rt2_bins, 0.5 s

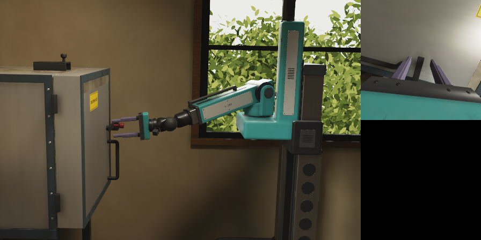R 780 248 1035, 99 10 -8, 7 11 99, 64. Camera 440 2307 1425, 1 -99 -16, -100 -1 2

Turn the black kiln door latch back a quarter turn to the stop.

0 123 70 127 134 110 74 127
